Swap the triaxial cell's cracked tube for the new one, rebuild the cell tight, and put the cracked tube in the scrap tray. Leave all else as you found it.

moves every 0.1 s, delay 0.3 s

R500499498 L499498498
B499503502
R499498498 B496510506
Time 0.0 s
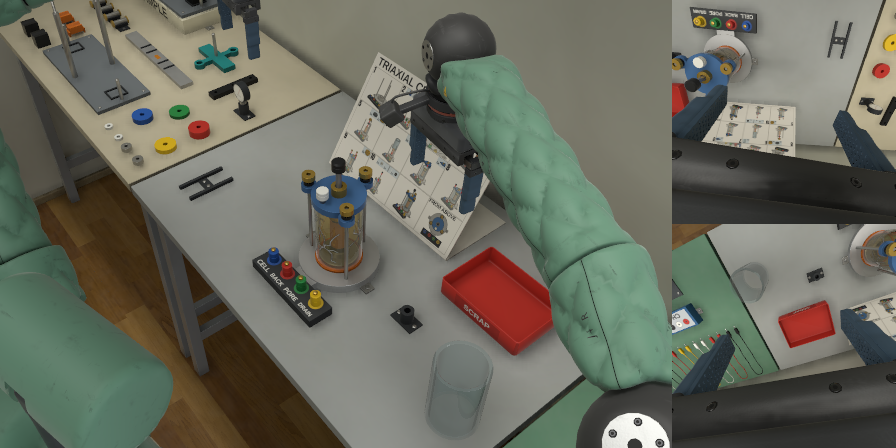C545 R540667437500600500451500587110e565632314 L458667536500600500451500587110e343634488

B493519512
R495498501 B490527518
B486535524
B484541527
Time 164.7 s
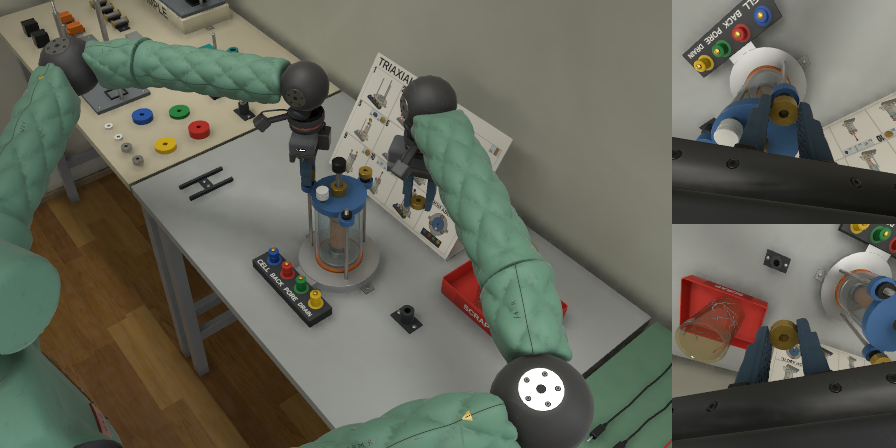C545 R539715477500600500405500531027e559679354 L488731515500600500525500597026e367688550

L499499498500555500500
L499499498499555500500e506510501
L499499498500555500500
L499499498500555500500
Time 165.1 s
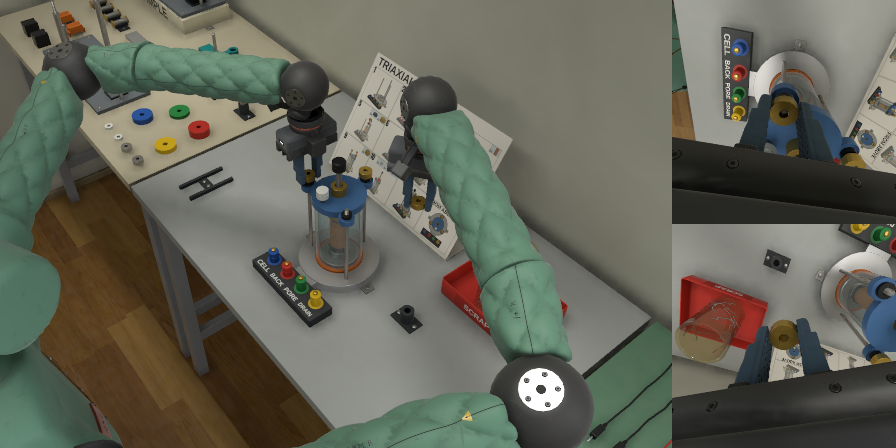C545 R539715477500600500405500531027e559679354 L488731515500600500588500548026e368691551

L499499498500555500500e506510501
L498499498500555500500
L498499498500555500500e505510501
L498499498500555500500
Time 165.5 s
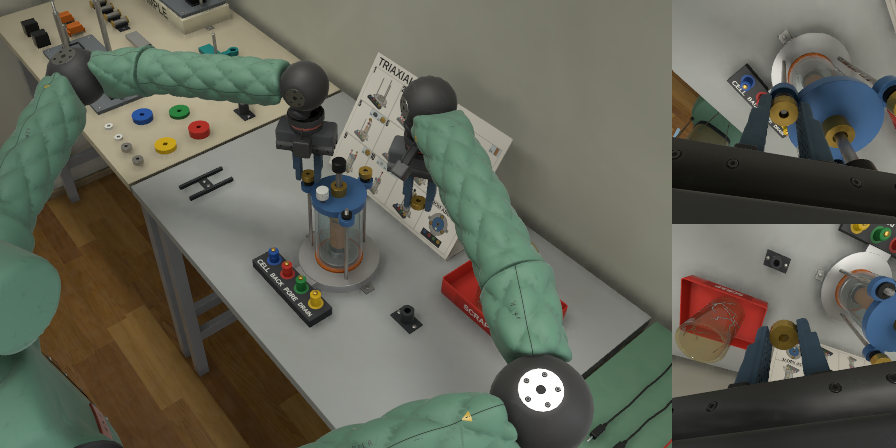C545 R539715477500600500405500532027e559679354 L488731515500600500595500470026e369695551

L498499498500554500500e508509500
L498499498500551500500
L498499498500533500500
hold
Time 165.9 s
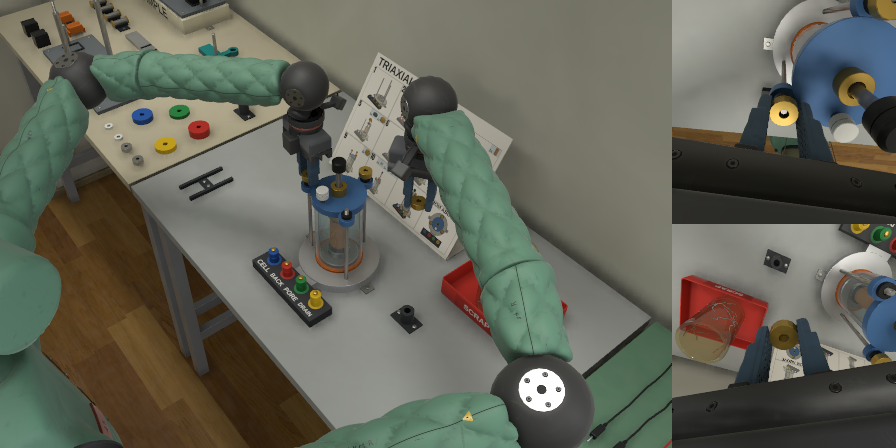C545 R539715477500600500405500532027e559679354 L488731515500600500544500410026e369698552

hold
hold
L498499498500499500510
L498499498500497500500
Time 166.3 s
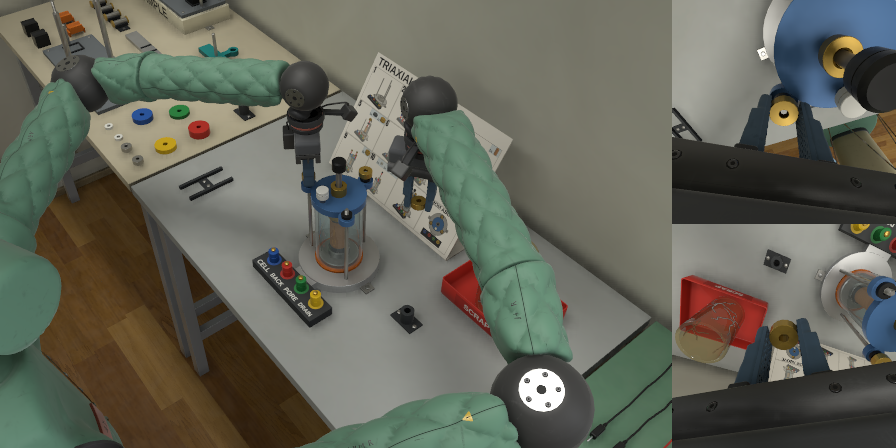C545 R539715477500600500405500531027e559679354 L488732515500600500507500400026e369700552

L499499498500490500500
L500498499500480500500e505497499
L500498499500465501500
L500498498500453501500
L500499498500448500500e504496499
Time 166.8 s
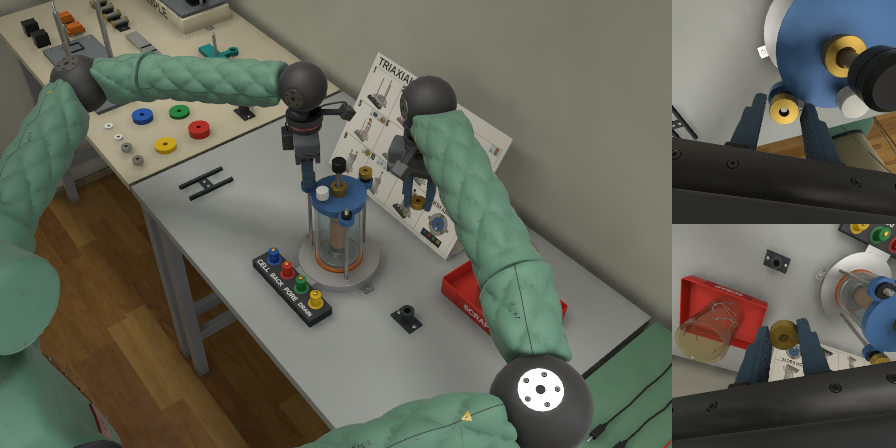C545 R538715477500600500405500531027e559679354 L488732514500600500510500401036e369700552

L500499499500446500500
L500498499500446500500
L500498498500447500500e504496499
L500498498500445500500
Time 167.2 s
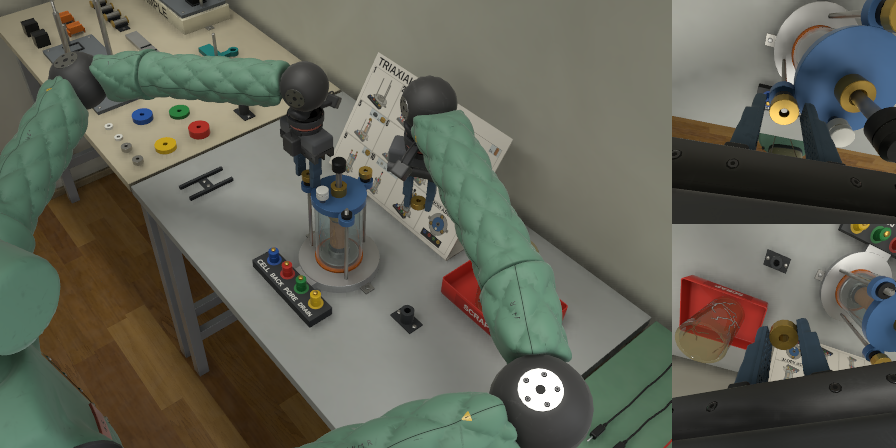C545 R539715477500600500405500531027e559679354 L488732514500600500570500429036e369697552

L499498498500446500500e503496499
L499498499500445500500
L500498499500446501500e506493498
L500499499500445501500
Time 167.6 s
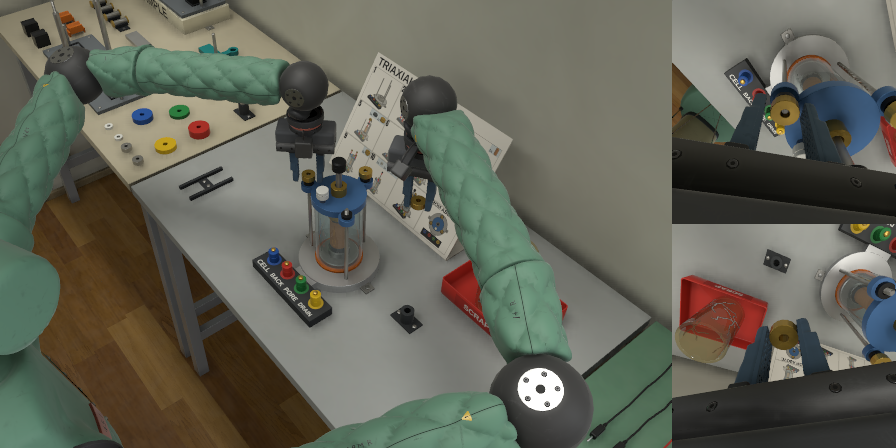C545 R539715477500600500405500531027e559679354 L488732514500600499600500501036e368694551

L500498498501446500500
L500498498500446500500e503495499
L500498499500446500500
L500498499500446500500
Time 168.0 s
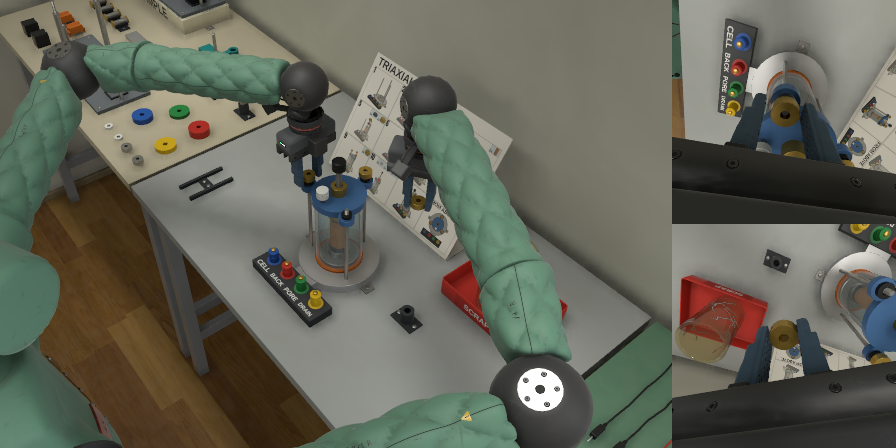C545 R539715477500600500405500531027e559679354 L488732514500600499575501566036e368691551

L500499498500446500500e506494498
L500498498500447500500
L499498498500445500500
L499498499500446500500e505494498
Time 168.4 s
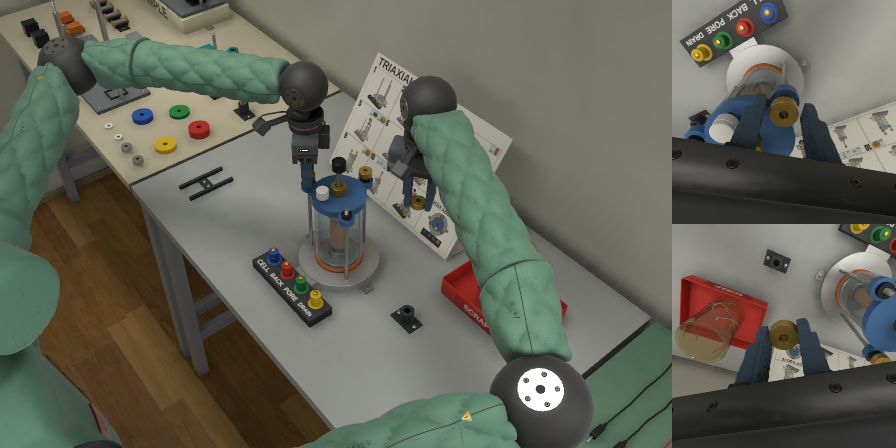C545 R539715477500600500405500531027e559679354 L488732515500600500503500600036e367688550

L500498499500446500500
L500498498500446500500e505493498
L500499498500445500500
L500498498500445500500e506492497
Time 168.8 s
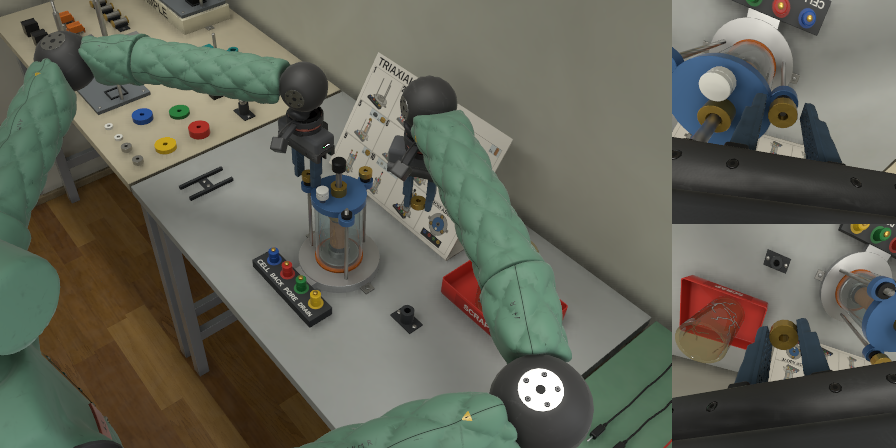C545 R539715477500600500405500531027e559679354 L488732515500600500423500564036e366684549

L500499498500450500500
L500497499500468500500
hold
hold
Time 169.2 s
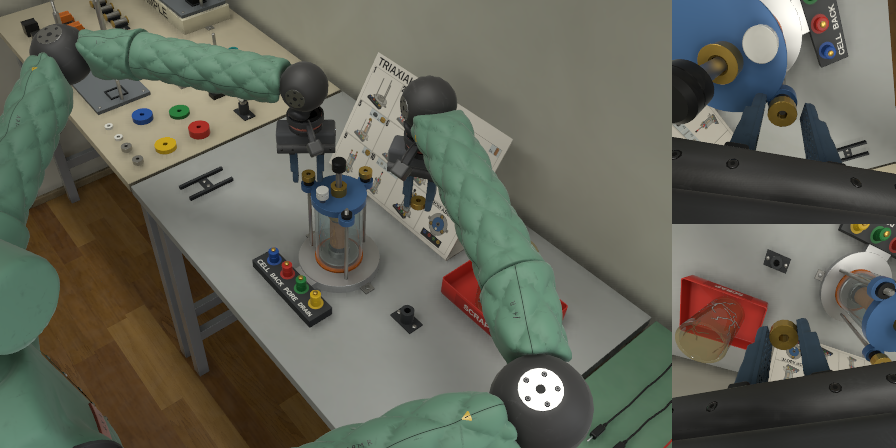C545 R539715477500600500405500532027e559679354 L488732514500600500401500489036e366680548

hold
hold
L500499498500501500463
L500499498500504500500
L499498498500511500500
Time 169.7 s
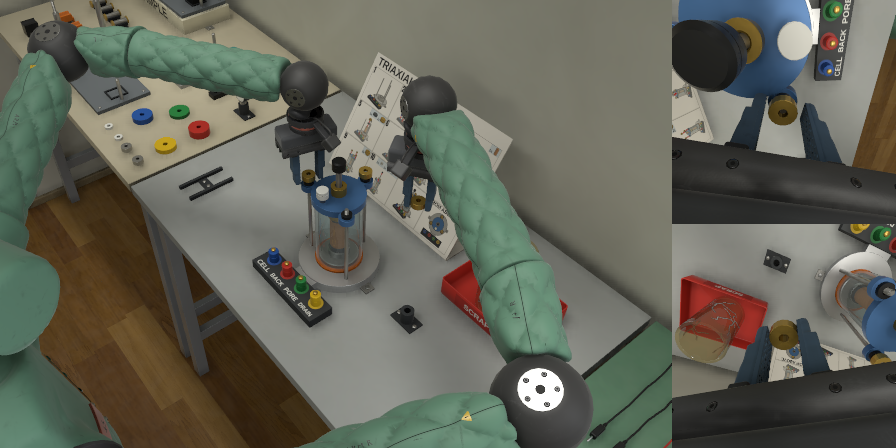C545 R539715477500600500405500532027e559679354 L488732515500600500408500462036e366679548

L499498499500520500500
L500499499500534500500e507506501
L499499498501547500500
L499499498501553500500
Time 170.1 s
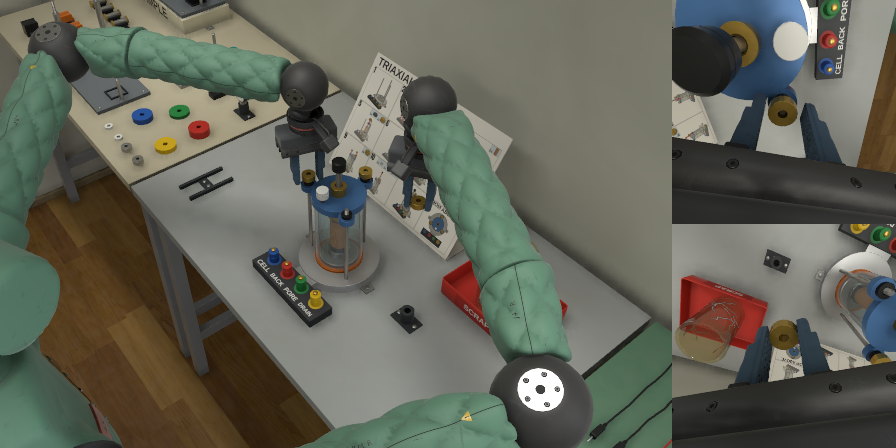C545 R539715477500600500405500531027e559679354 L488732514500600499405500469036e366679548

L499499498500555500500e507514503
L499499498500555500500
L499499498500554500500e507511502
L499499498500555500500
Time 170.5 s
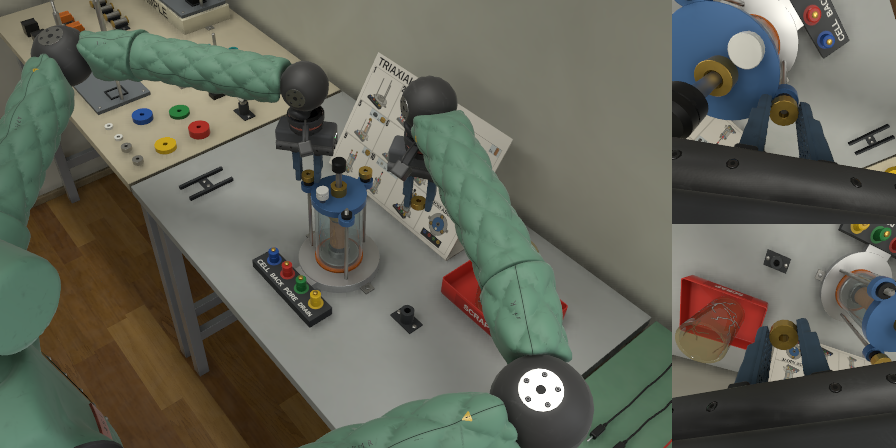C545 R539715477500600500405500531027e559679354 L488732515500600500402500521026e366682549

L499499498500555500500e507512502
L499499498500555500500
L499499498500556500500e508510501
L499499498500555500500
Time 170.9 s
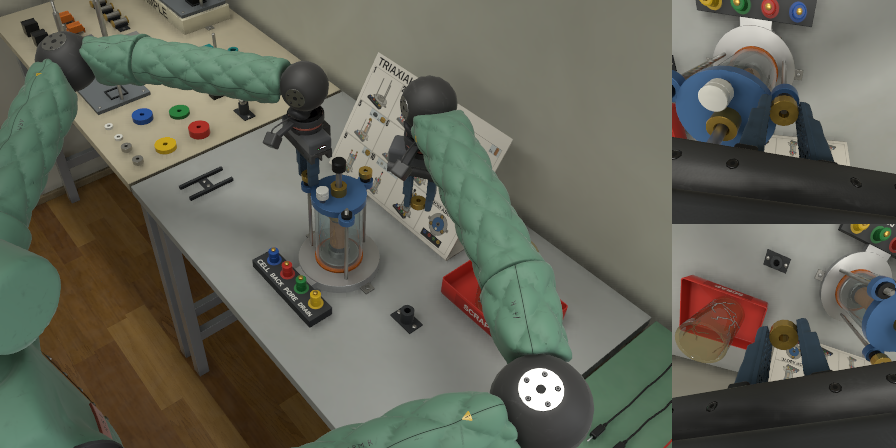C545 R539715477500600500405500531027e559679354 L488732515500600500447500585026e367686550

L499499498500554500500
L499499498500554500500e508510501
L499499498500555500500
L499499498500554500500e507510501
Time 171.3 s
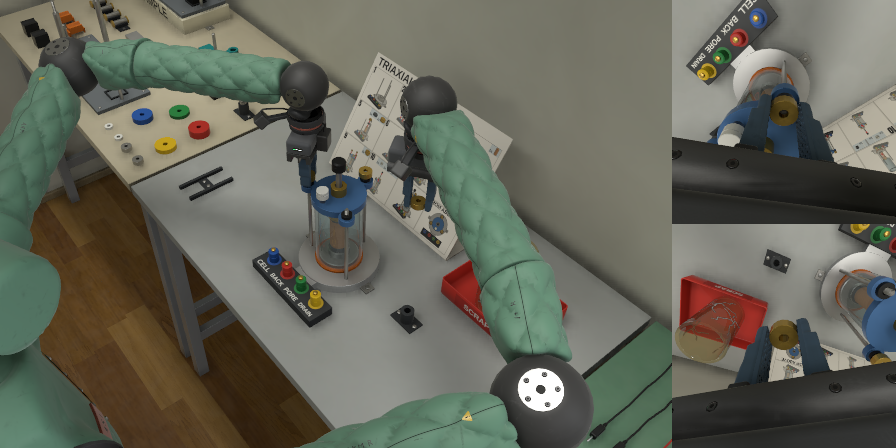C545 R539715477500600500405500531027e559679354 L488732515500600500536500593026e367689550

L499499498500555500500
L499499498500555500500e506509501
L499499498500554500500
L499499498500554500500
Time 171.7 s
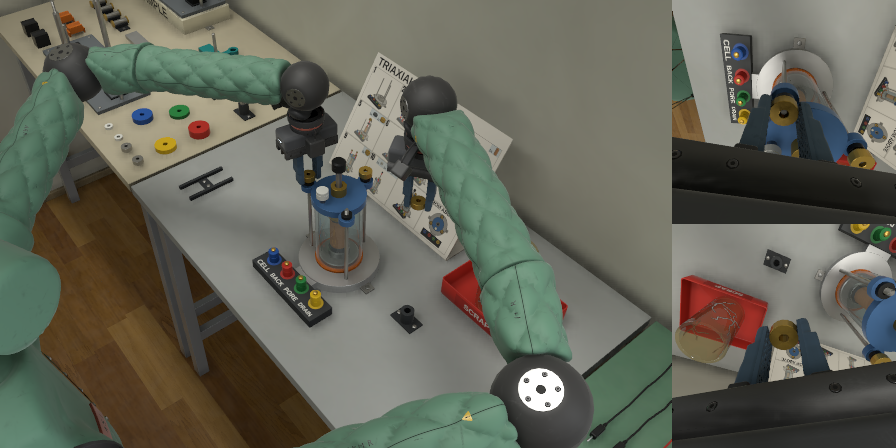C545 R539715477500600500405500531027e559679354 L488732515500600500592500539026e368693551

L498499498500556500500e505510501
L499499498500557500500
L499499499500556500500e505509501
L500499499500554500500
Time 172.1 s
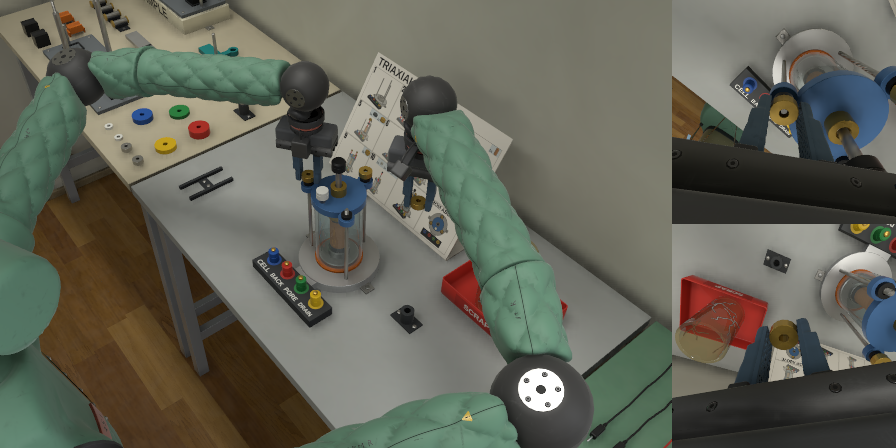C545 R539715477500600500405500531027e559679354 L488732514500600500592500462027e369696551

L500499499500552500500
L500499498500533500500e505505500
L500499498
L500499498500503500500
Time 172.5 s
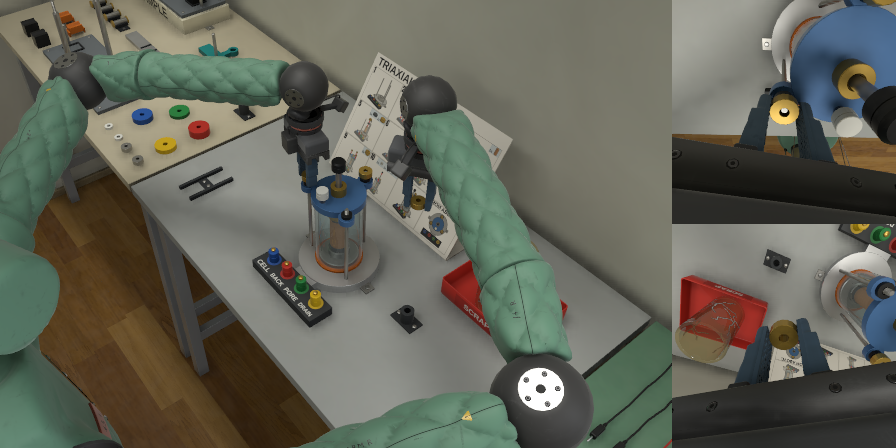C545 R538715477500600500405500531027e559679354 L488732514500600500535500406027e369698552

hold
hold
L500499498500500500531
hold
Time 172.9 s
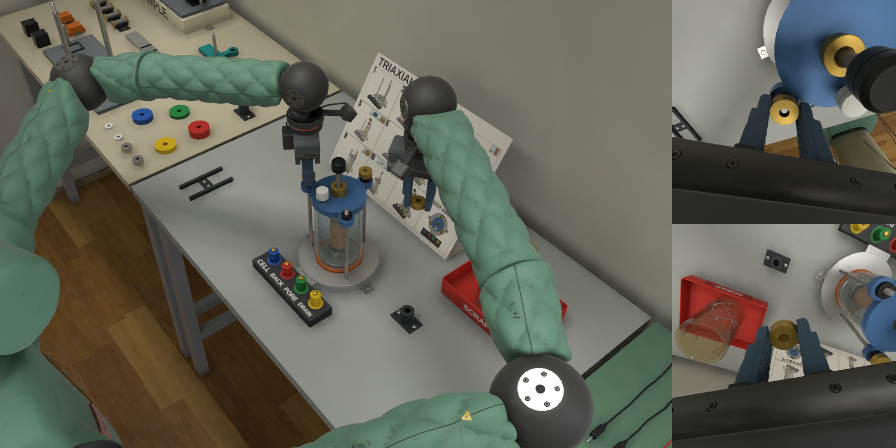C545 R538715477500600500405500531027e559679354 L488732515500600500507500400027e369699552

hold
hold
hold
hold
R498498499 L499497499
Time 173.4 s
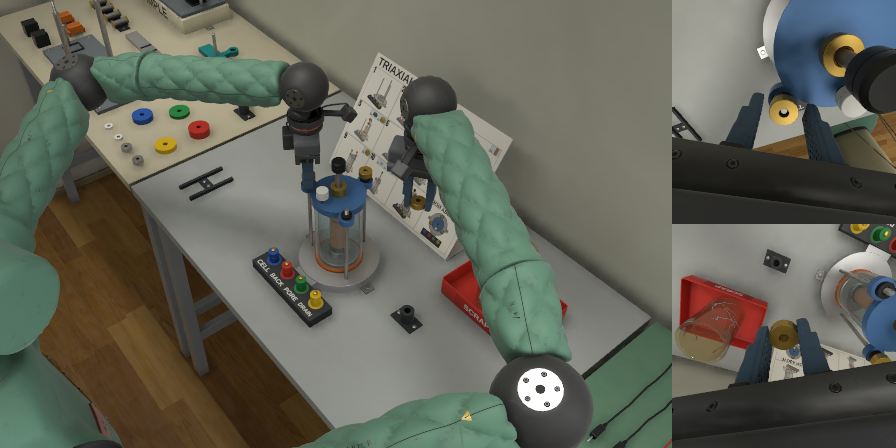C545 R539715477500600500405500531027e559679354 L488732514500600500506500400052e369699552

R493497501500499500500 L500491499
R486496504500498500500 L500482499
R475496508500497500500e494497519 L498470499500497500500
R465495512500496500500 L494461500500493500500
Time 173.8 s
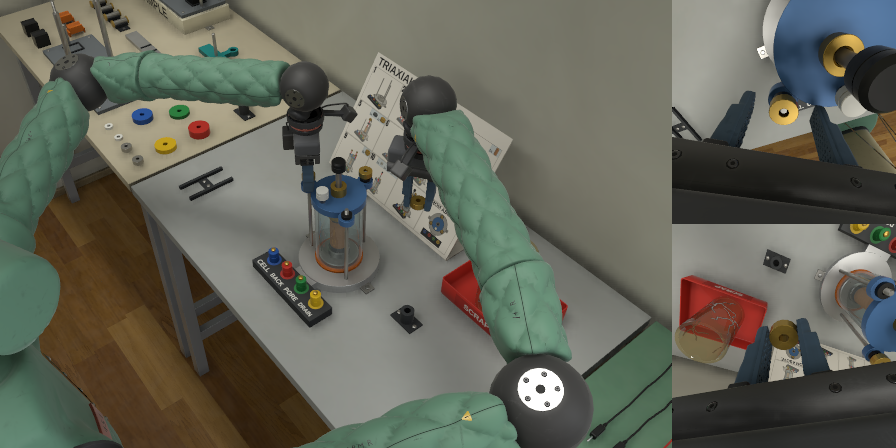C545 R538715478500600500405500531027e559679354 L488731515500600500506500400058e369699552

R458493515500496500500 L484460503500490500500
R455495516501496500500 L474465507500489500500e482488500
R458501515501495500500 L463473511500488500500
R464509512500494500500 L456480513500488500500
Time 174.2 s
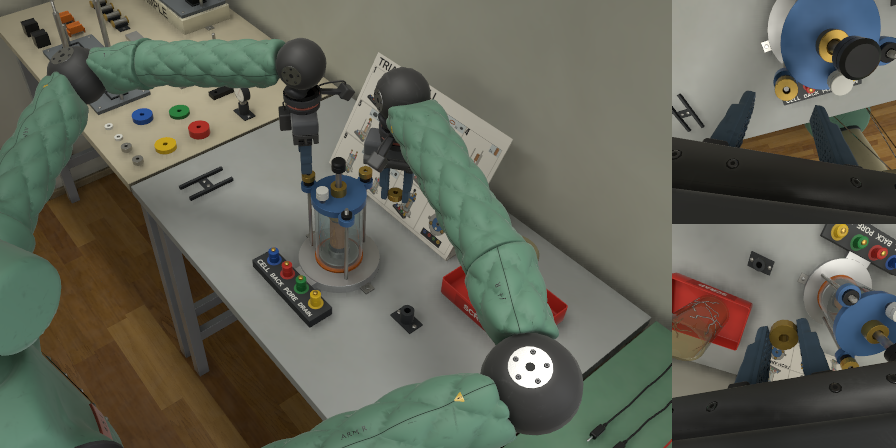C545 R526714482500600499404500527027e557677360 L486718515500600500513500401058e369694551

R475520508500495501500 L453485514500488500500
R486526504500496501500e499516513 L455487513500489500500e461503500
R494524500500497501500 L458488512500490501500e461502498
R498516498 L462488510500491501500e468502497
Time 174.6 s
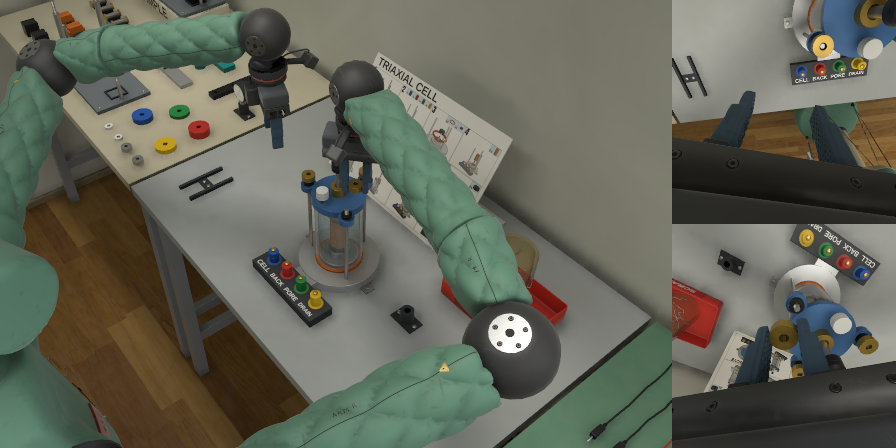C545 R509716489501600500402501519027e553676371 L469708521500600499531499405058e355691552

R500508498 L471490507501493500500
L481493504501495500500
L491496502
hold
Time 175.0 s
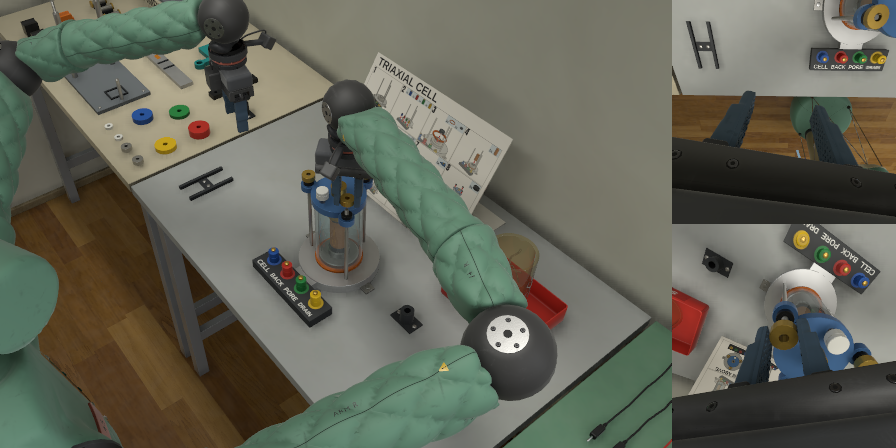C545 R507726490500600499401500516027e554680373 L452704527500600499544499410058e338691551

hold
hold
R499499498501494499500 L500498498500500500540
R499500498501489499500 L499498498500500500540
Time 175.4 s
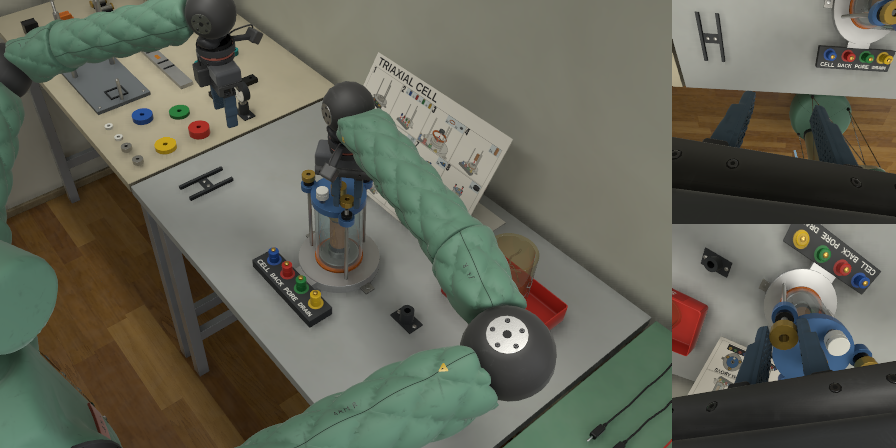C545 R507726490500600499401500516027e554681373 L449703528500600500547500412058e333691550

R499502498500487500500 L499498498500500500540
R500503498500487500500 L500499498500500500535
R500505499500492500500
R500506498500497500500
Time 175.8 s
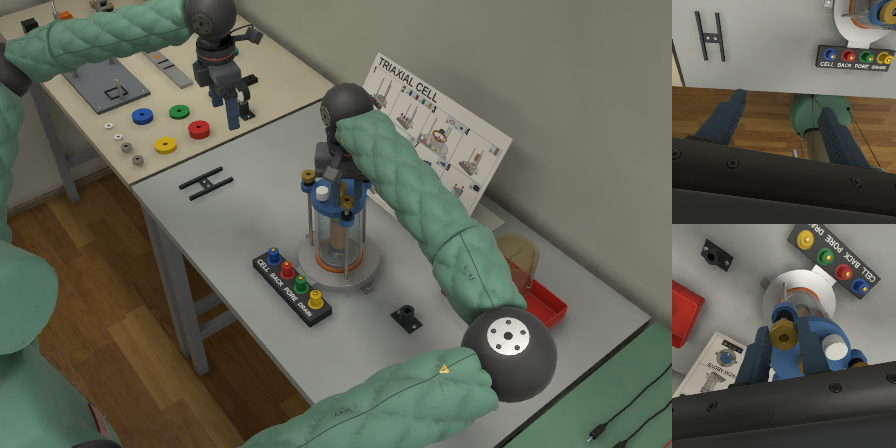C545 R507727490500600500400500505027e554682373 L448703528500600500547500412085e332691550

R499506498 L500498499
R500504498
R500502499
hold
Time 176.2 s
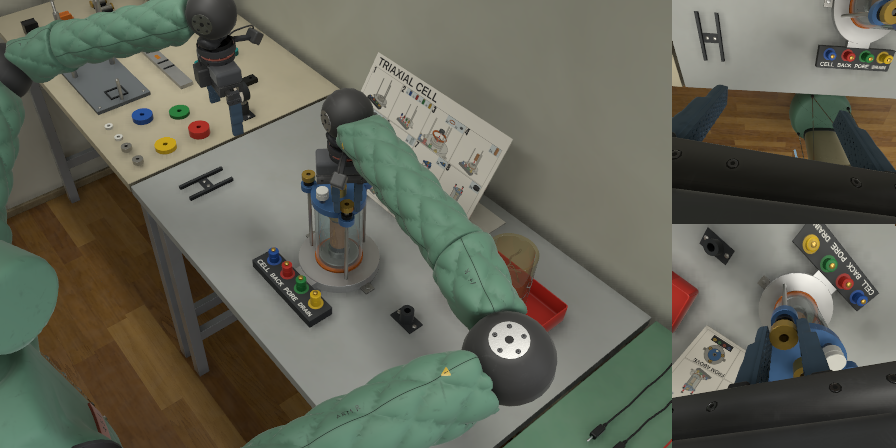C545 R507729490500600500400500495027e555684373 L449703528500600500547500412110e333691550

L500498498
hold
R500499498500502500500
R500499498500513500500
R500499498500527500500e497496505
R500499499500541500500
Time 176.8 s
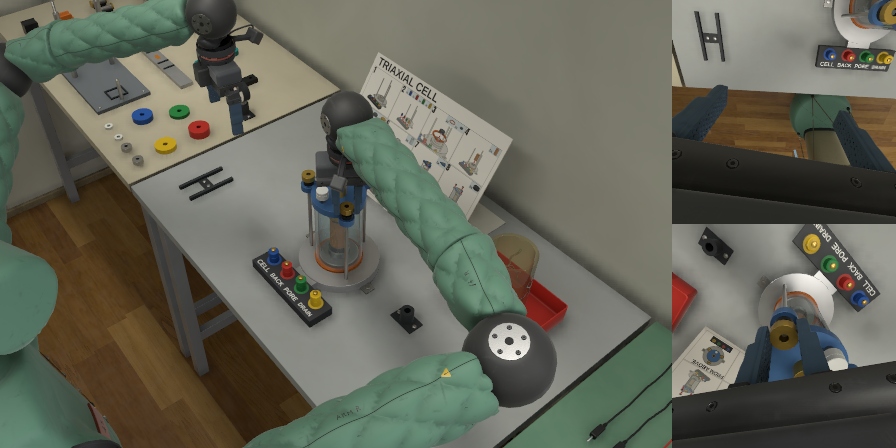C545 R507731490500600500400500495027e555685373 L449703528500600500547500412110e333691550

R500499499500549500500e497493503
R500499499500553500500
R500499499500554500500e496490503
R500499498500553500500
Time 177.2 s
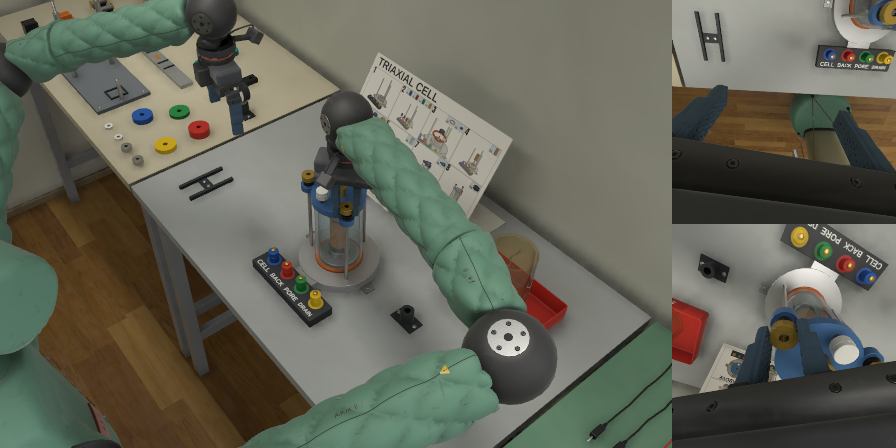C545 R507731490500600500405500532027e554682373 L449703528500600500547500412110e333691550

R501499498500553500500e496490502
R501499498500552500500
R501499498500553500500e495489503
R501499498500554499500
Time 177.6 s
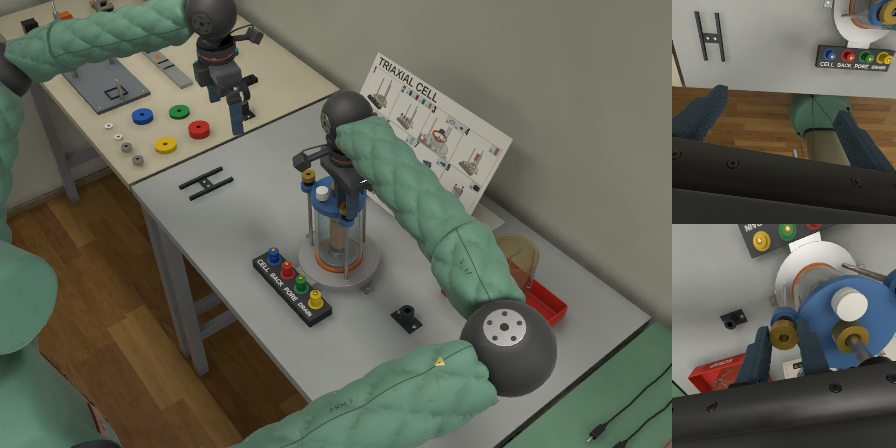C545 R507731490500600500448500585027e553677372 L449703528500600500547500412110e333691550

R501499498500554499500
R501499498500554499500e493487504
R501499498500554499500
R501499498500552499500e492486504
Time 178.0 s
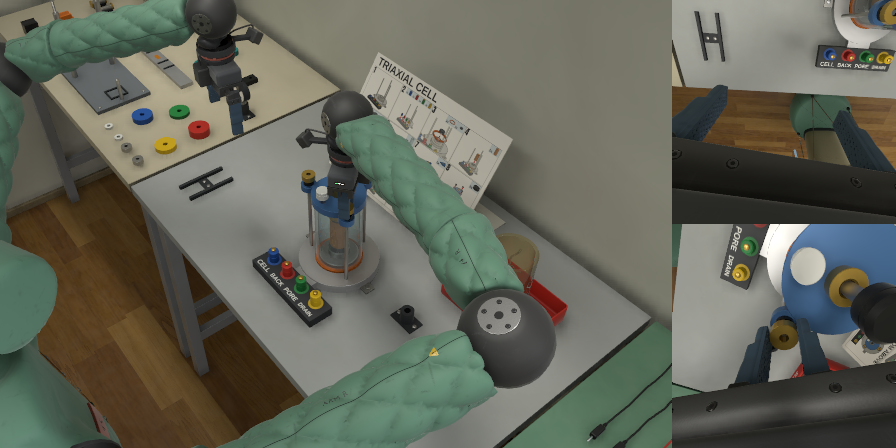C545 R507731490500600500533500594027e551670372 L449703528500600500547500412110e333691550

R501499498500554499500
R500500498500554499500e491484505
R500500498500553499500
R500500498500553499500e489483506
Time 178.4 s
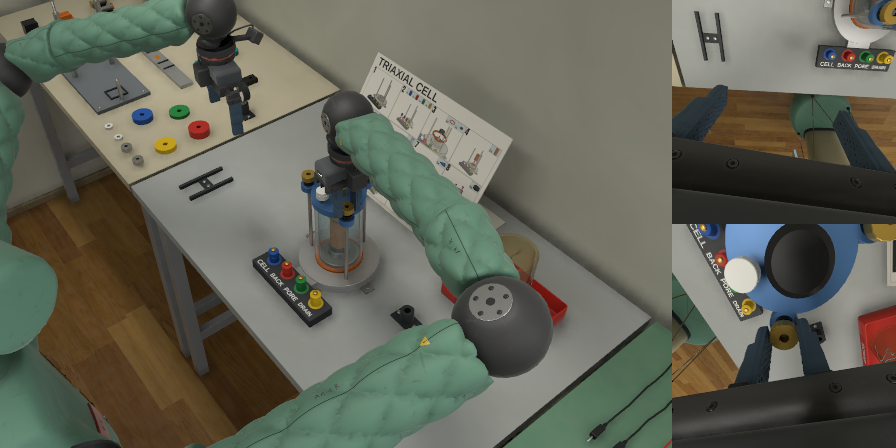C545 R507731490500600500590500543027e548663371 L449703528500600500547500412110e333691550

R500500498500554499500
R500500498499553500500
R500500498499554500500e486482507
R500500498500554499500
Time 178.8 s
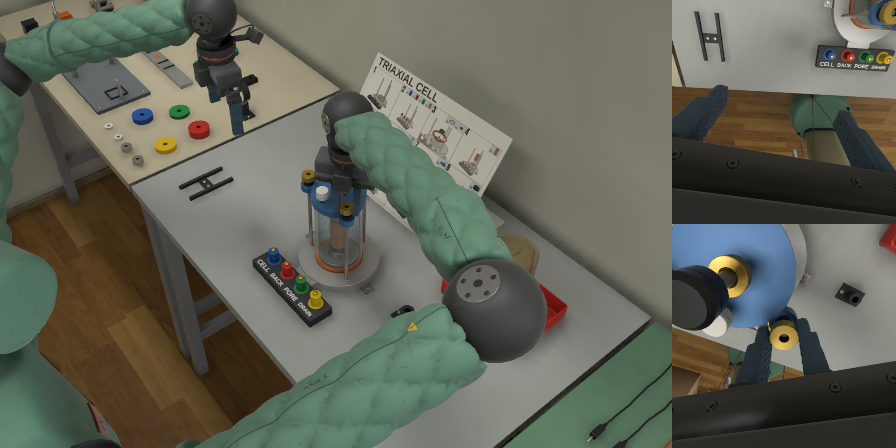C545 R507731490500600500594500465027e545655370 L449703528500600500547500412110e333691550

R500500498500553499500
R500500498500553500500
R500500498500553500500e481480510
R500500499499553500500
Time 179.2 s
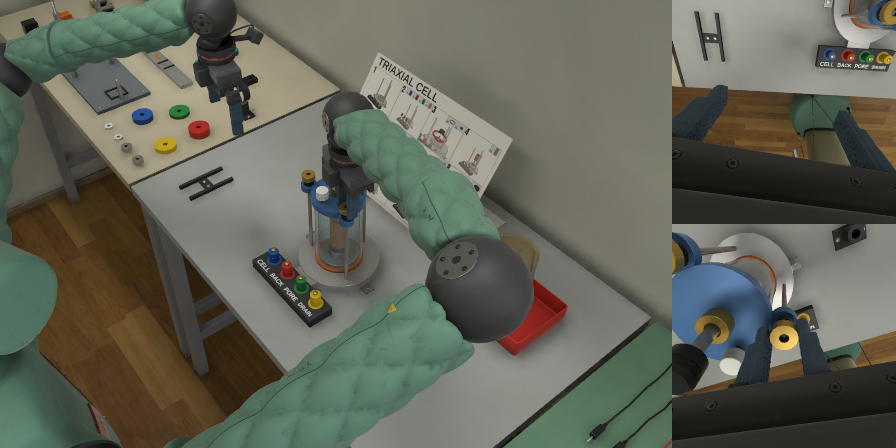C545 R507731490500600500540500408027e539646371 L449703528500600500547500412110e333691550

R499500499499550500500
R500499499500530500500
R500499499500511500500
hold
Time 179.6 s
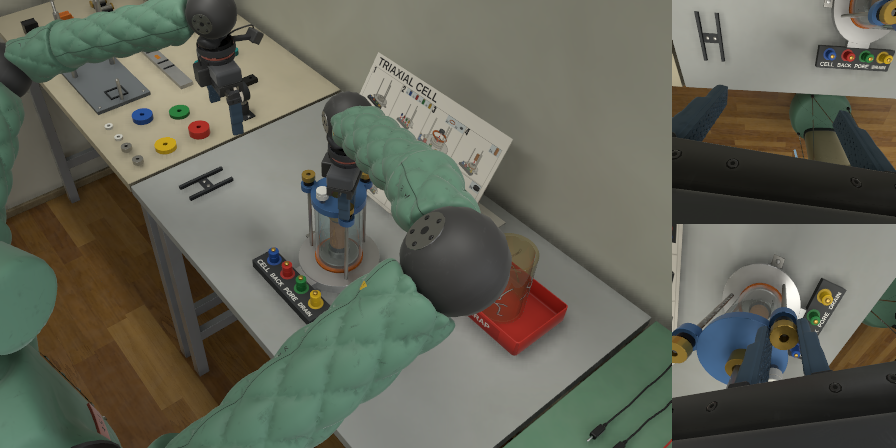C545 R507731490500600500462500408027e531635372 L449703528500600500547500412110e333691550

R500499499500500500500
hold
R500500499500499500510
R500500499500498500500
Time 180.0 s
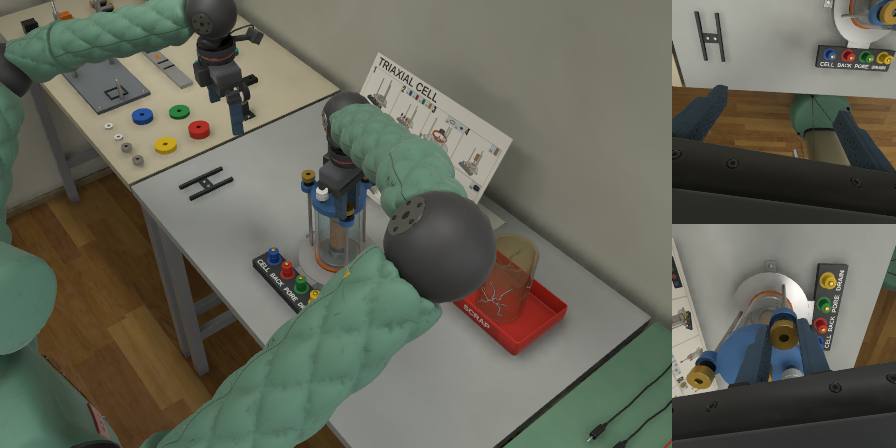C545 R507731490500600500438500421027e528632372 L449703528500600500547500412110e333691550

R500500499500495500500
R500499499500489500500
R500498498500480500500
R499497498500465500500
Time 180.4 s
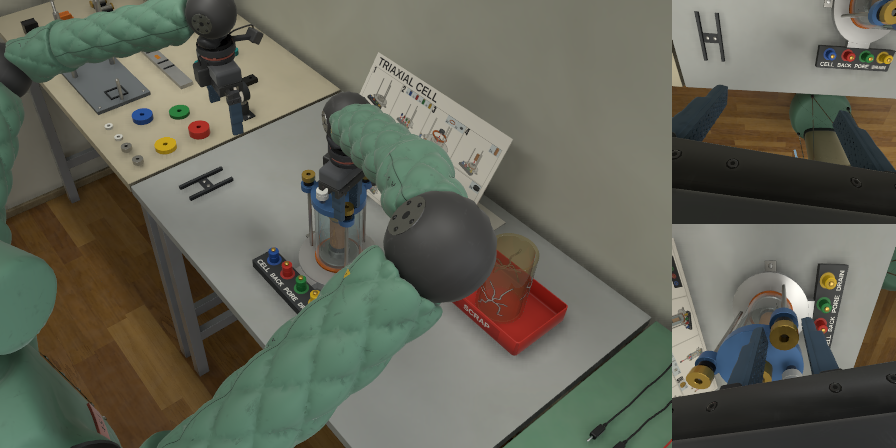C545 R507731490500600500439500420037e528632372 L449703528500600500547500412110e333691550

R499498498500452500500
R500499499500447500500e519528505
R500499499500446500500
R499498499500447500500
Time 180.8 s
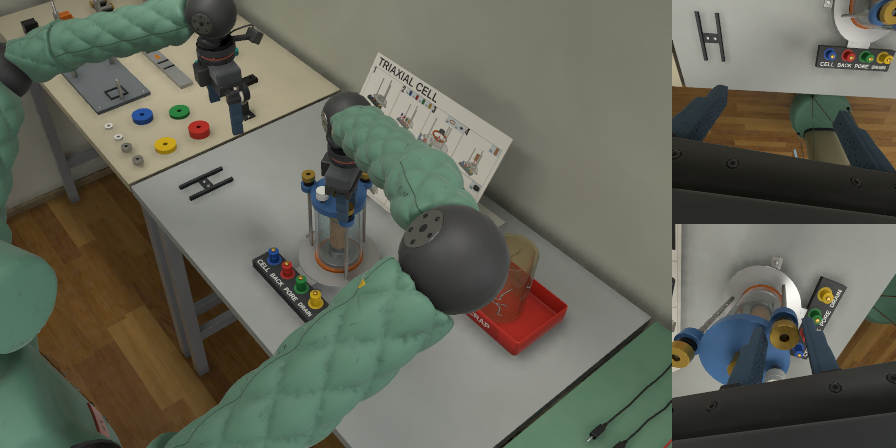C545 R507731490500600500475500403037e532636372 L449703528500600500547500412110e333691550

R499499498500446500500
R500499498500446501500e514527505
R500499498500445501500
R500498499500446500500
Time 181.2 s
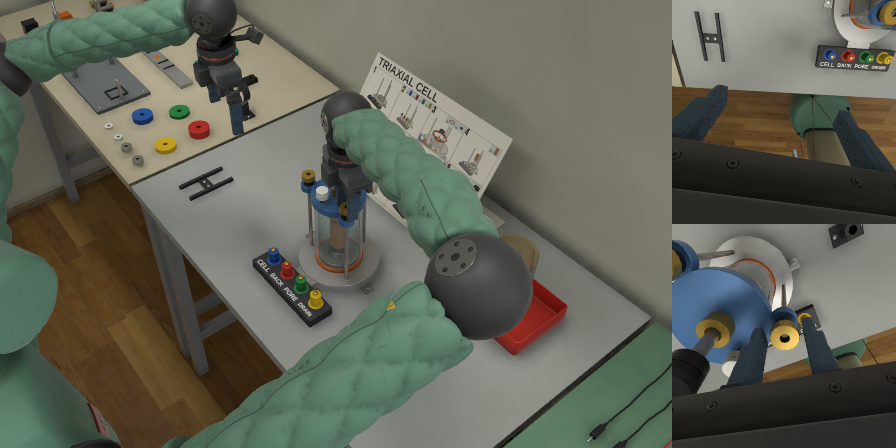C545 R507731490500600499553499415037e539647371 L449703528500600500547500412110e333691550

R500499499501445500500e510525506
R500499499500445500500
R500499498500446500500
R499499498500446501500e508523507
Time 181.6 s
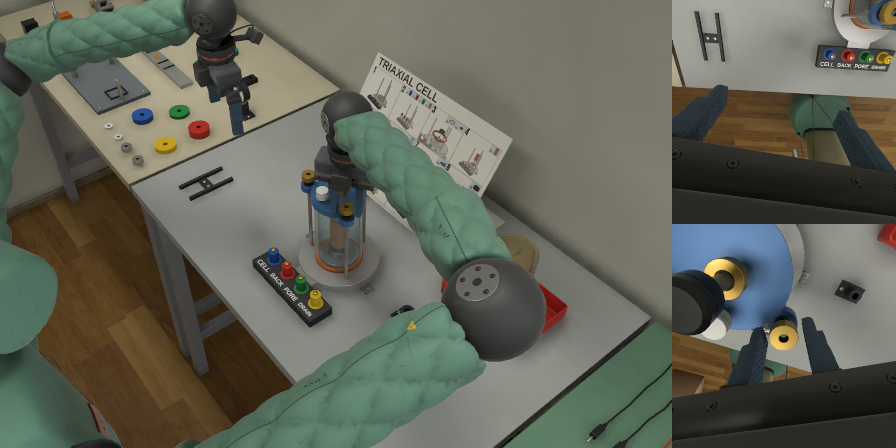C545 R507731490500600499595499470037e545656371 L449703528500600500547500412110e333691550

R499499498500447501500
R500498499500445500500
R500499499500445500500e505521507
R500498498500446500500
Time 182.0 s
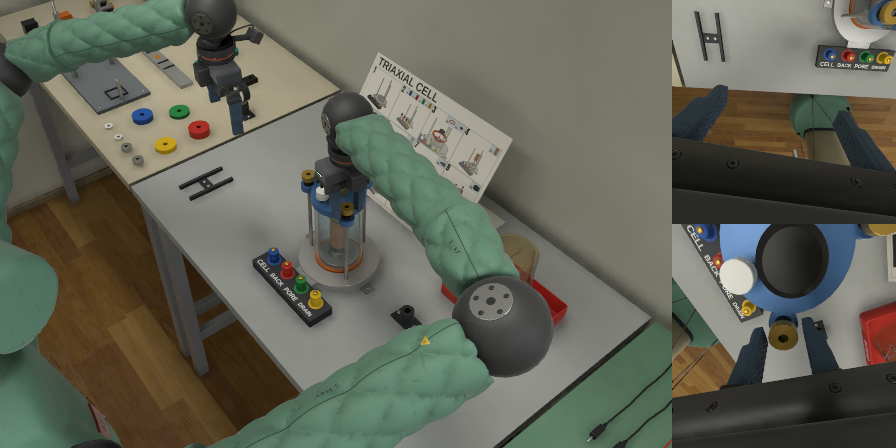C545 R507731490500600500582500557037e549664371 L449703528500600500547500412110e333691550

R500499498500446500500
R500499499500446500500e504518507
R500499499500446500500
R499498498500445500500
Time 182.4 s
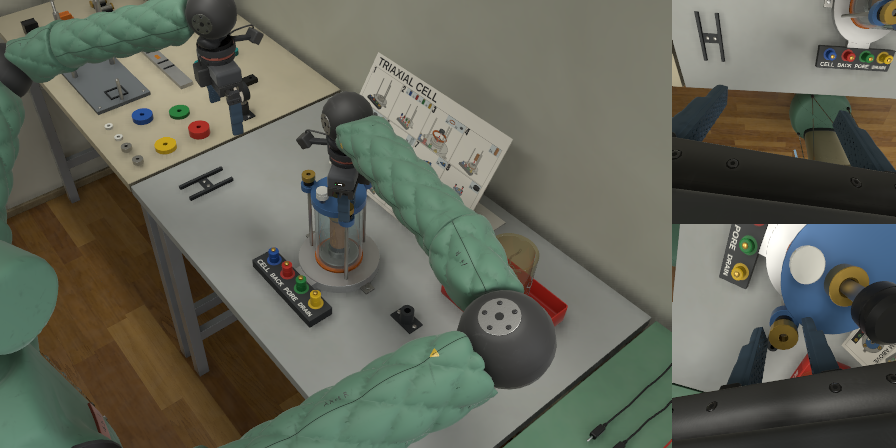C545 R507731490500600500515500599037e551672372 L449703528500600500547500412110e333691550

R499499498500446501500e502518507
R500499499500445500500
R500499499500449500500
R499499498500469500500
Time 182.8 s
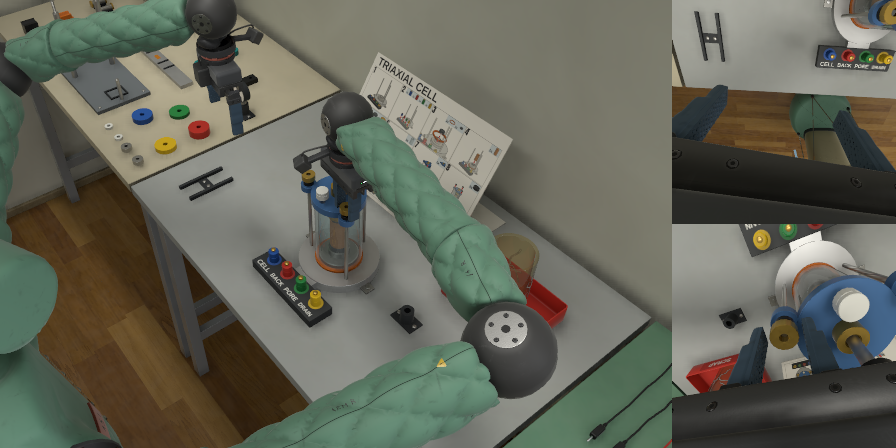C545 R507731490500600500438500579037e554678372 L449703528500600500547500412110e332691550

R499498498500489500500
hold
R500499499
hold
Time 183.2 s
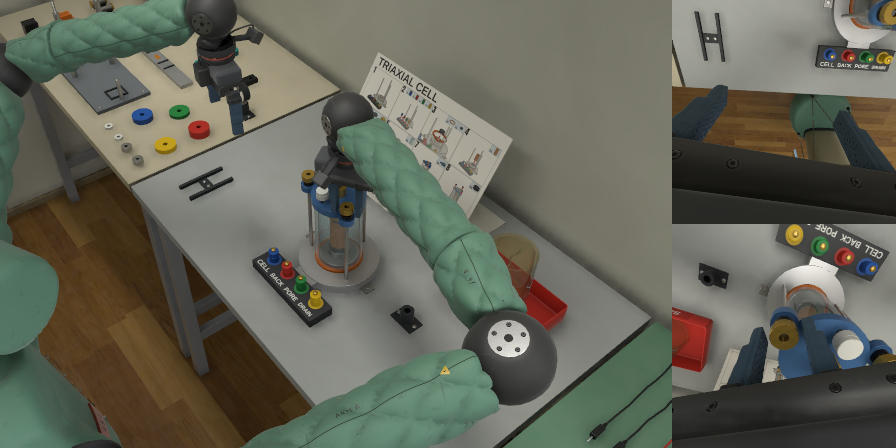C545 R507731490500600500405500531037e555683373 L449703528500600500547500412110e333691550

hold
R500498498500501500463
R500498498500504500500
R500498498500511500500e498498504
R500499498500520500500
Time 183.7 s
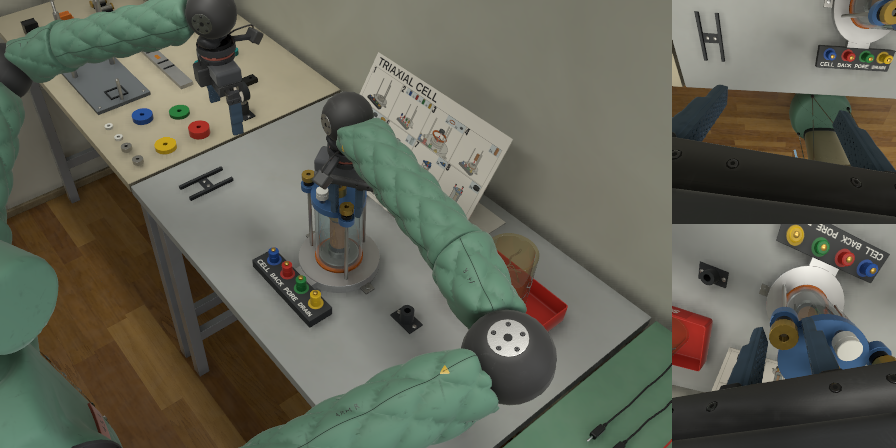C545 R507731490500600500405500531037e554683373 L449703528500600500547500412110e333691550

R500499498500535500500
R500499499500548500500
R500499499500553500500e496489502
R500499499500554499500
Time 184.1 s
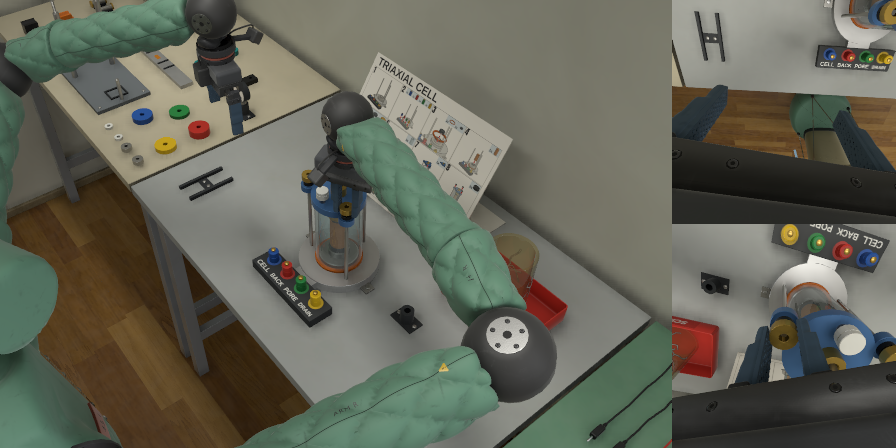C545 R507731490500600499411500546027e554682373 L449703528500600500547500412110e333691550

R500499498500556499500
R500499499500554500500e495490504
R500499499500554500500
R500499499500554499500
